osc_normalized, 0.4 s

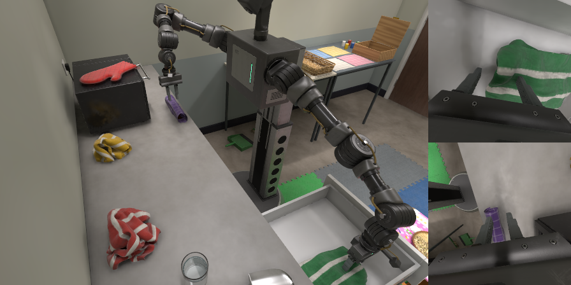R 451 -163 1082, 0 17 -98, 100 0 0, 30. L 96 827 793, 10 0 -100, 100 0 10, 76. Camera 766 1016 1739, -33 -70 -63, -91 43 0

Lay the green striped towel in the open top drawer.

[0.000, 0.000, 0.000, 0.000, 0.000, 0.000, 0.46, 0.067, 0.000, -0.014, 0.000, 0.000, 0.000, 0.41]
